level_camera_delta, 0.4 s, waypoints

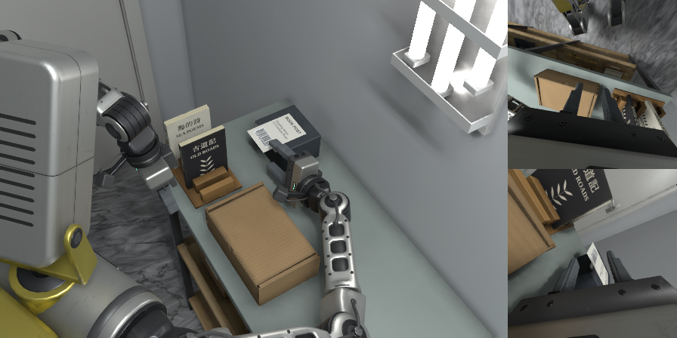R 30 985 843, -55 14 82, 10 -97 24, 52. L -177 900 663, 20 98 -8, -48 17 86, 35. Base. Camera 1073, -1 77 63, 100 1 0

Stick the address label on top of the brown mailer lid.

R482499527499500499494 L500500500500500498500 B500500500
